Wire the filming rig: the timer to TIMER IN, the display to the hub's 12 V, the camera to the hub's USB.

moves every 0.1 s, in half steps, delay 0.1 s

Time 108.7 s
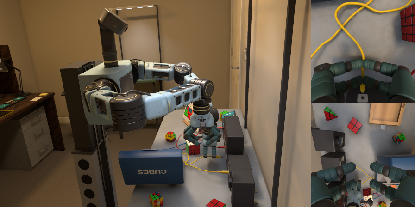C519 R537617464500600500401500510023t519480609i519520609m481520609r481480609e477561415 L554666519501600500519500598000t519505609i519493609m481492608r481506608e530574583

L510498500
L514498499
L518498497
L518498497
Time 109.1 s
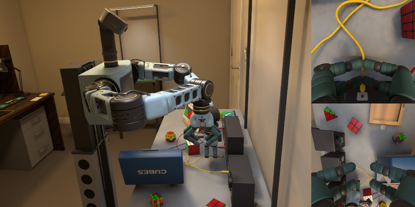C519 R537617464500600500401500510023t519480609i519520609m481520609r481480609e477561415 L556666519500600500519500598000t519505609i519493609m481492608r481506608e530575582

L516498498
L516498498
L516498498
L519498499
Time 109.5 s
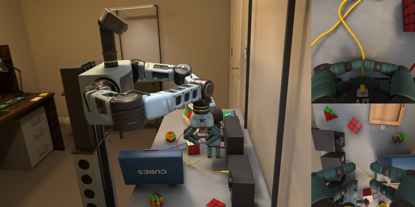C519 R537617464500600500401500510023t519480609i519520609m481520609r481480609e477561415 L559666519500600500519500598000t519505609i519493609m481492608r481506608e530576581

L520498498
L523500498
R501500502 L520500498
L522498499
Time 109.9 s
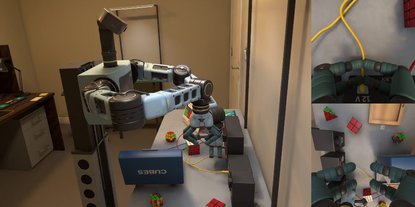C519 R536617464500600500401500510023t519480609i519520609m481520609r481480609e478561415 L560666518500600500519500598000t519505609i519493609m481492608r481506609e529577579

hold
hold
hold
L517498500
L514498499
